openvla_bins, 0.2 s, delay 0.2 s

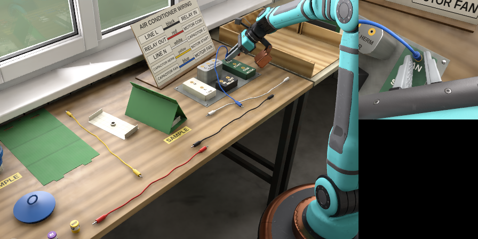R 212 -267 1746, -66 56 50, 10 -60 79, 21. Base. Camera 885, 0 -80 -60

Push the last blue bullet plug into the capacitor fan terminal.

133 125 122 128 125 120 48 128 128 128
